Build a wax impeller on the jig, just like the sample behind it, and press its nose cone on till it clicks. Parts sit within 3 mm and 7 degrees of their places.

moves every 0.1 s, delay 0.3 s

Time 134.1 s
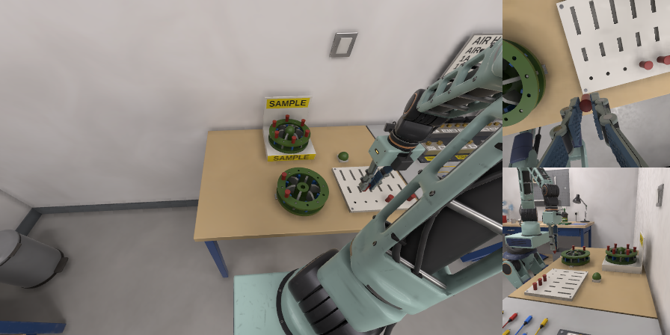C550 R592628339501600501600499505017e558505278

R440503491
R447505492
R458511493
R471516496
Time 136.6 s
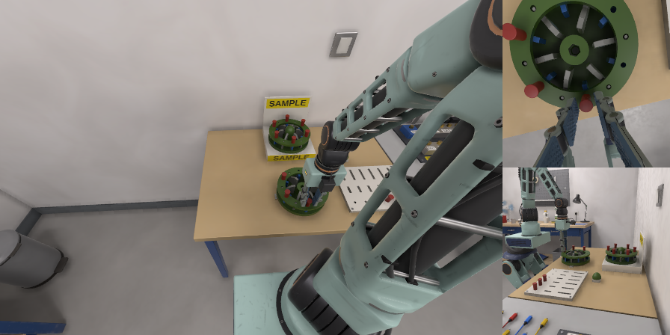C550 R549641333499600501600501505028e545502277

R530490505
R545494507
R554497508
R558499508499500499500
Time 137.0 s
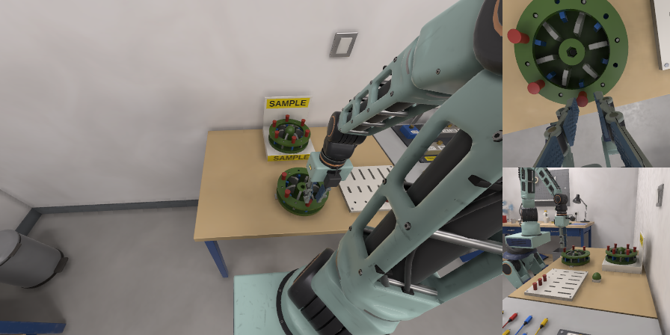C550 R552635333499600501600501505028e541501273

R556500508
R558500508
R557500508e532511507
R558500509e533513506
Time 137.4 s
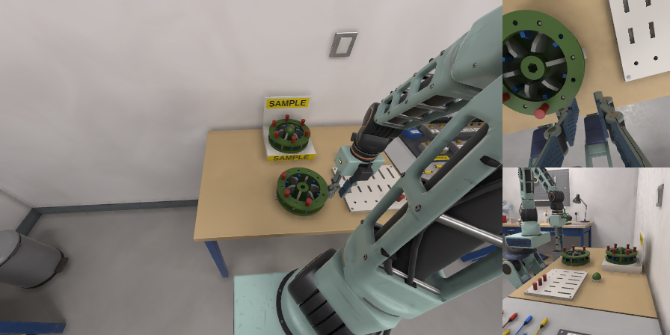C550 R573633336498600501600501505028e550503276

R557500509e531515507
R556501508e530516507
R555505508e531519508
R552512508501500498500
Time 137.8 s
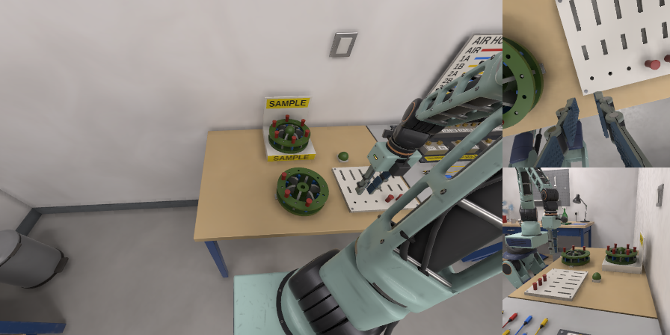C550 R599633340499600500600501505028e565508280

R543519507
R529525504
R514525502
R505520502
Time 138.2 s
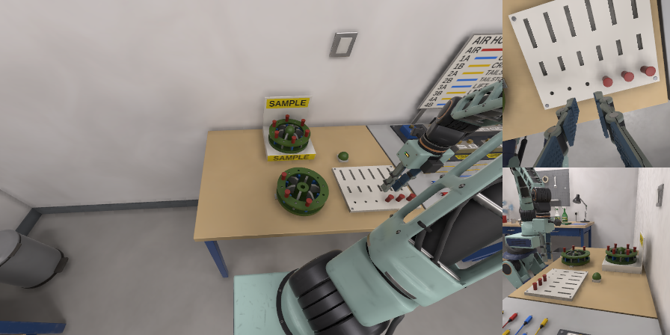C550 R622635343499600500600501505028e579517283

R501512501
hold
hold
R499500500
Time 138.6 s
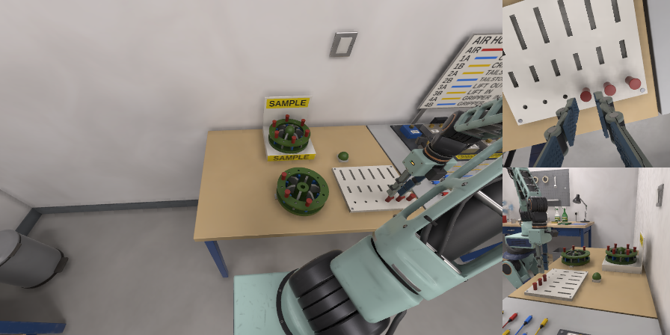C550 R631645344500600501600500505028e586524287

hold
R500505500
R500513500
R500516500
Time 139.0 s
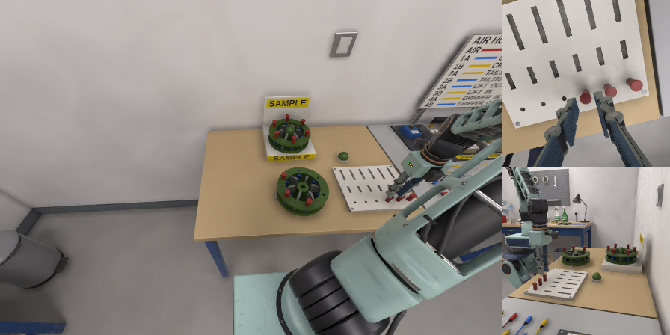C550 R631646344500600501600500505028e586524287

R500513500
R500508500500500500472
R500504500
hold
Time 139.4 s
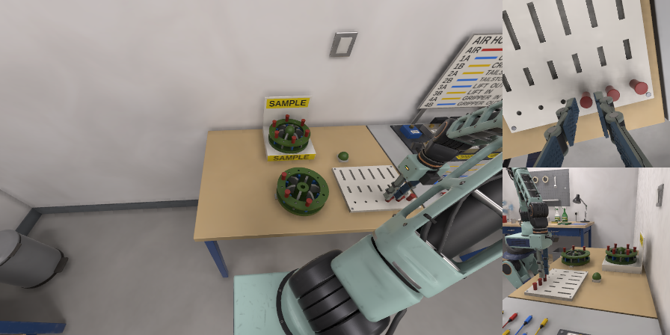C550 R631651344500600501600500505028e588526288

hold
hold
hold
R500494500
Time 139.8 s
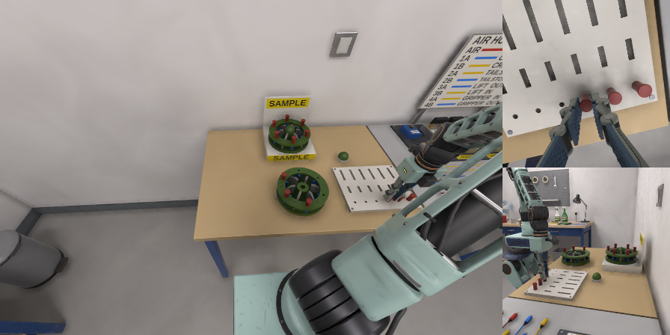C550 R631653344500600501600500505018e589527289

R500483500
R497468500
R494455500
R483454500
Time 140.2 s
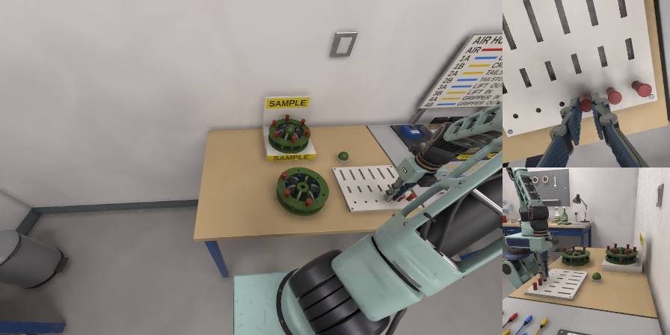C550 R631652344500600501600500505017e588527289

R468462499
R454475499e470478489
R446487499
R443496499
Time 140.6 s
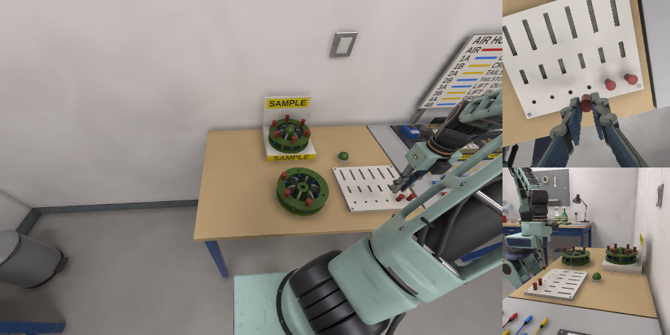C550 R627635344501600501600499505017e580518284

R441499500
R441500499
R441501499
R444502499
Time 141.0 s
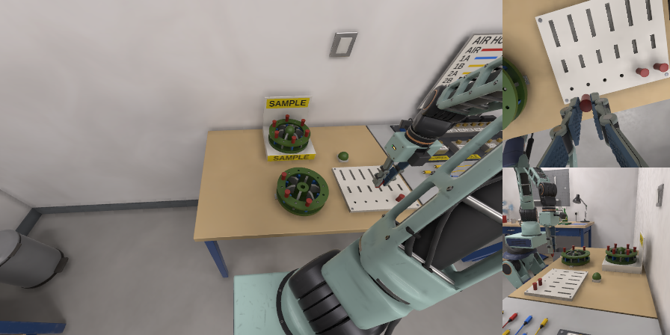C550 R605628344501600501600499505017e566509280

R448504499
R458509499
R470514499
R484516500
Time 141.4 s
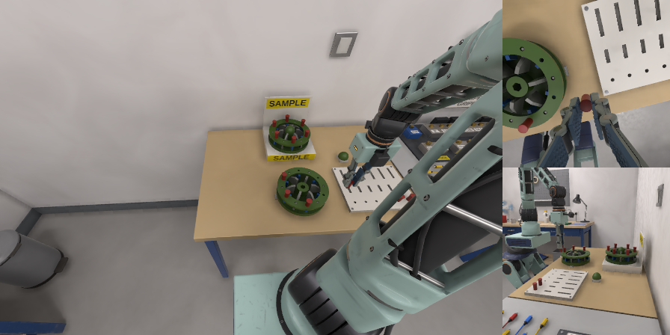C550 R580628343501600501600499505017e553504278

R493516500
R498511500
R500505500
hold
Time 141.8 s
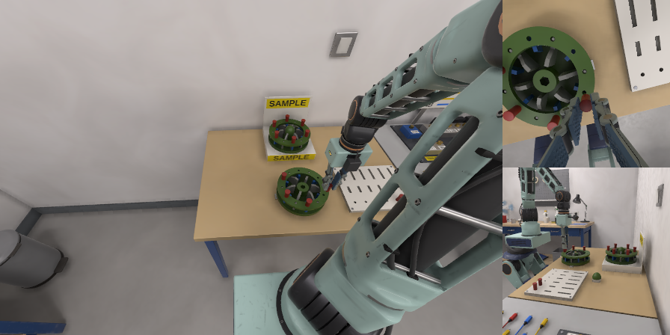C550 R566633343501600501600499505017e550504280

hold
R500505500
R500510501
R500511501e511505507
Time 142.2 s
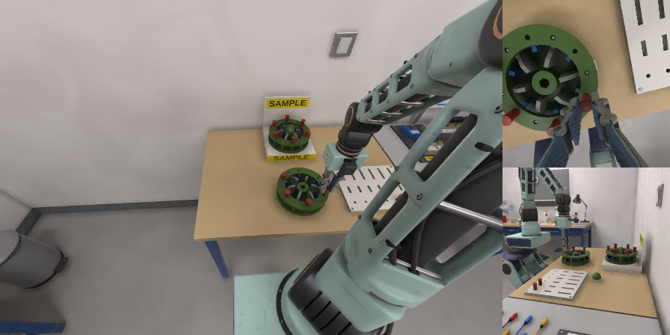C550 R565636343500600501600500505017e551504282

R500509500e509504505
Re505502503
R500502500
hold
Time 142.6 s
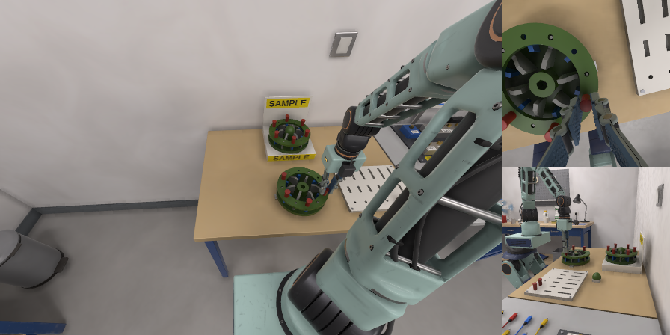C550 R565640344500600501600500505017e554506283

hold
R500502500499500501515
R500502500499500501511
R500501500500500500500
hold
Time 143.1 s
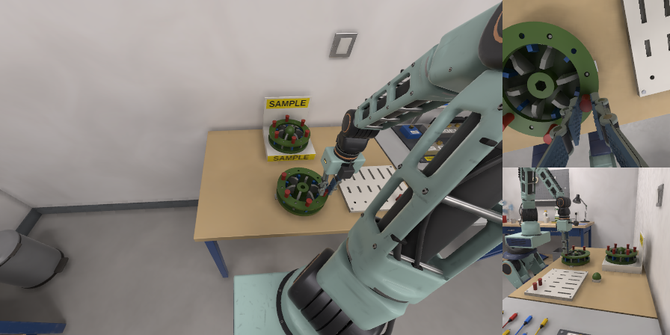C550 R565641344500600501600500505017e555506284

R500494500
R501486501
R508482501
R519484500
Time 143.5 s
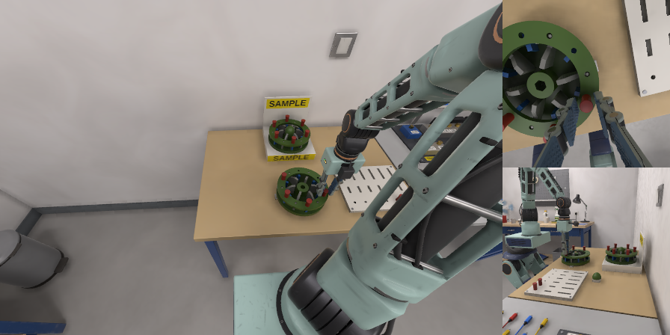C550 R565641343500600501600500505028e555506284

R535490501
R549494501
R558498502
R561499501
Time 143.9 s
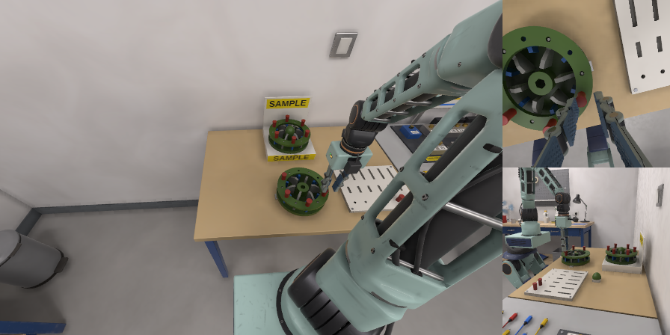C550 R569635344500600501600500505028e553505281

R562500501
R560500501
R560501502
R559501502e531519503
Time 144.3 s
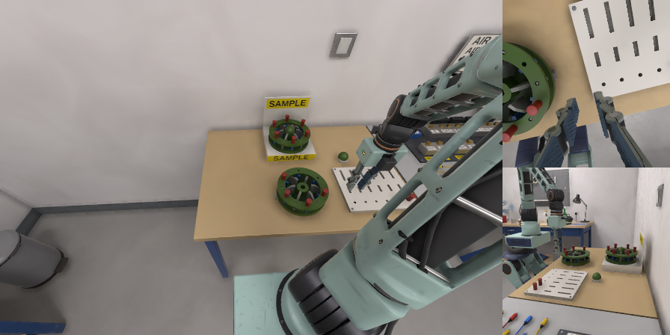C550 R593633344499600500600501505028e563508281

R559504501e532522503
R559510501e532525505
R548518501e529525507
R532526501
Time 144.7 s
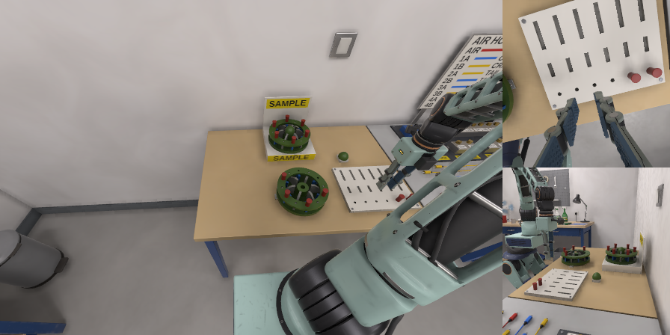C550 R619633344499600500600501505028e577516283

R517527501
R506521501
R501512501
R499505500
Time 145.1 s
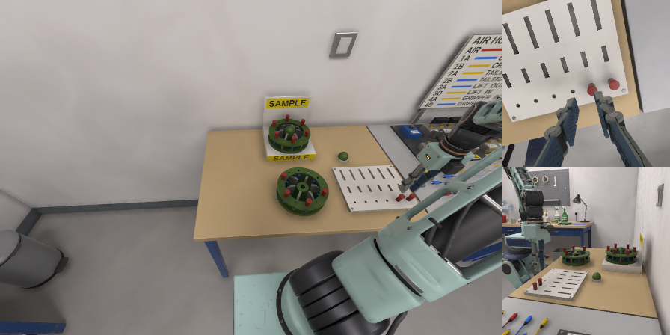C550 R639640344499600500600501505028e590527286

hold
hold
hold
R500508501
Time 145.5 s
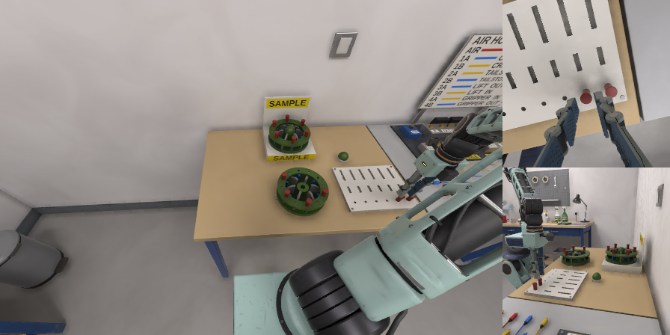C550 R641647344500600500600500505028e592530287

R500516501
R500517500
R500512499500500499472
R500506499
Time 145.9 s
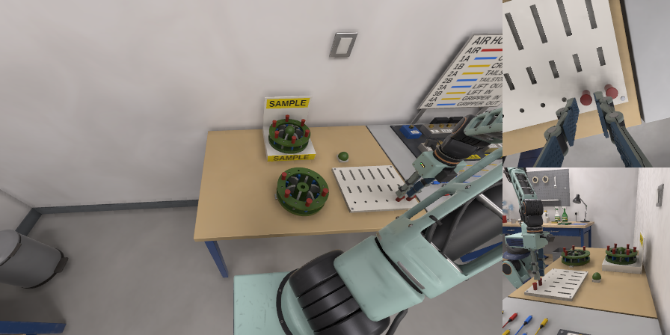C550 R641649344500600501600500505028e593530288

hold
hold
hold
hold
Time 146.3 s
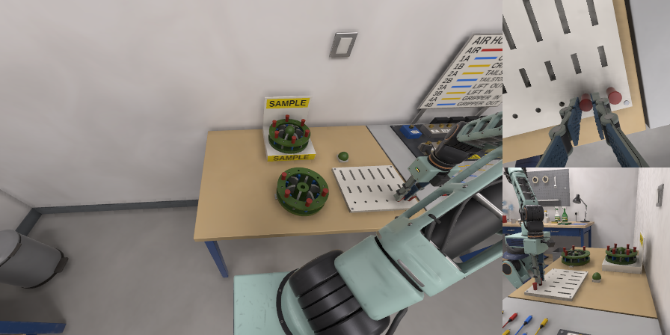C550 R641653344501600501600499505018e594532289

R500499500
R500489500
R499475500
R496460501
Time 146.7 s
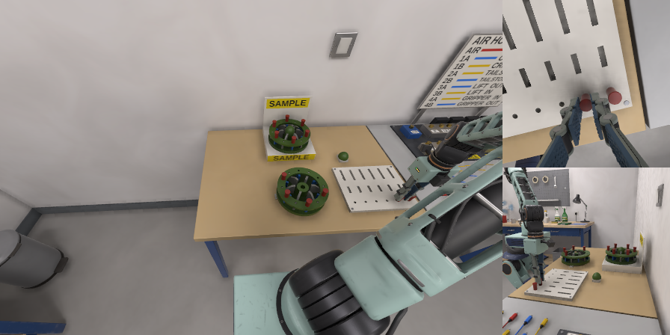C550 R641653344501600501600499505017e594532289

R491453502
R476457506
R461467509
R450481512e474480497
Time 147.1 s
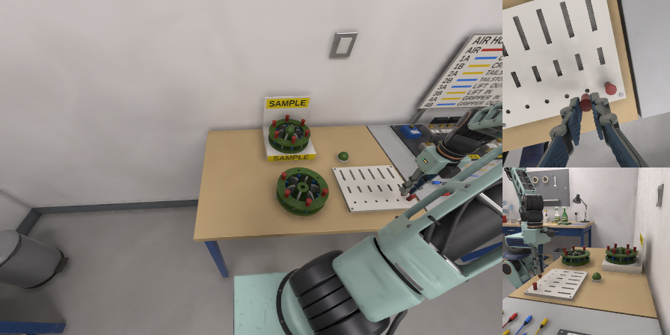C550 R640640344501600501600499505017e590527287

R444492513
R442498514
R442499514
R443500513
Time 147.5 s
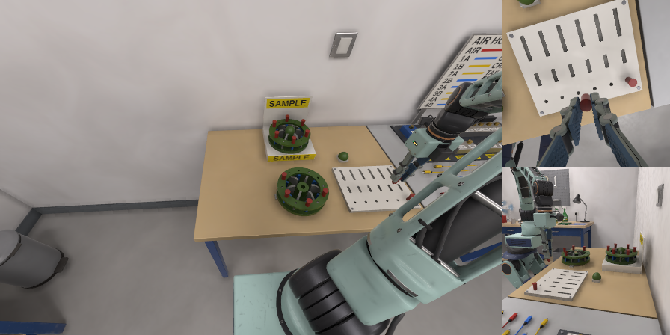C550 R623628349501600501600499505017e579517285

R443500513
R443500513
R444501513
R445503513
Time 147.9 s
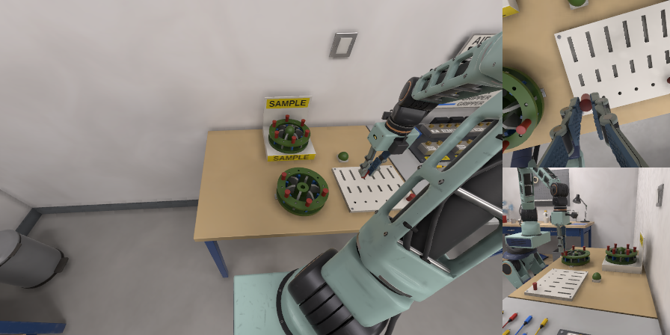C550 R597628355501600501600499505017e567511286

R452506511
R464512508
R478516505e503505509
R489517503
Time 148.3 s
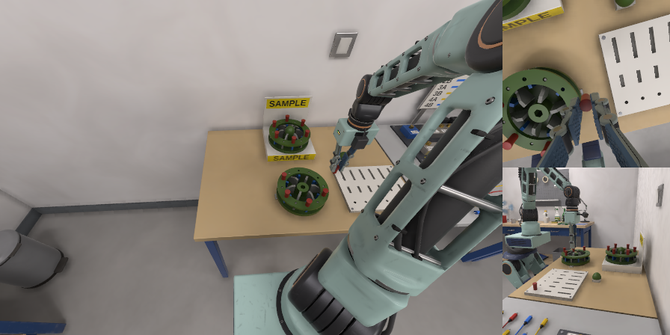C550 R573629361501600500600499505017e558509289

R497514501
R500508500
hold
hold
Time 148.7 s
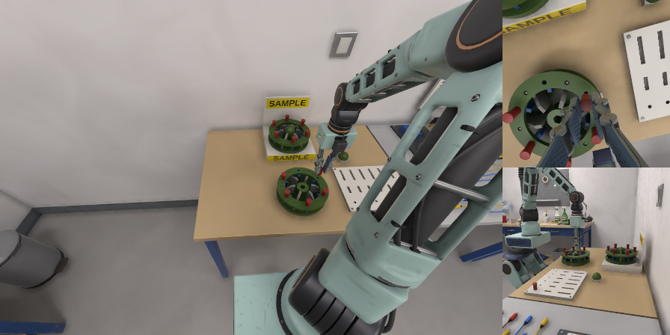C550 R564635363501600500600499505017e558510293

hold
R500505500
R500510500
R500511500
R500508500
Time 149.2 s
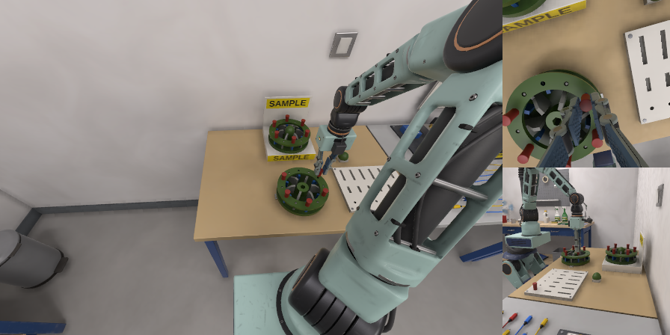C550 R565637363500600501600500505017e558511294

R500505500
hold
hold
R500502500500500500514
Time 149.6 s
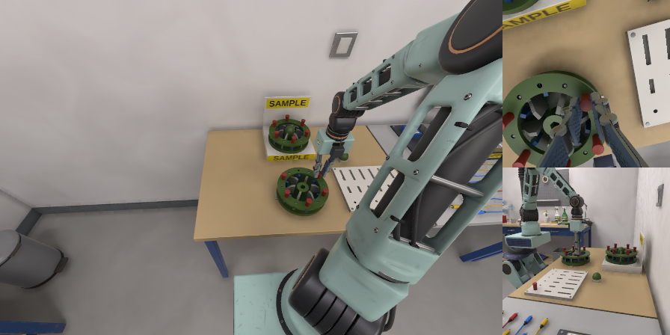C550 R565640363500600500600500505017e559512296

R500502500500500500511
hold
hold
R501494500
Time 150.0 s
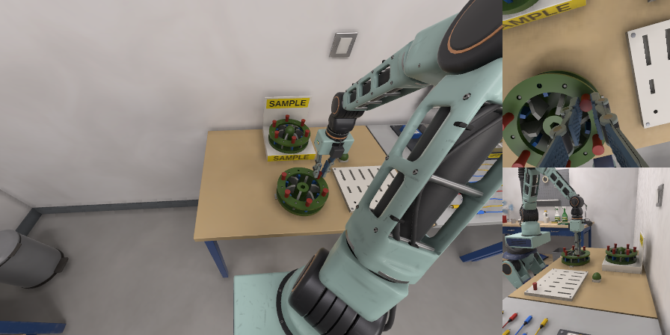C550 R565641363501600501600499505020e559512296

R501486500
R507482498
R518484496
R534489494
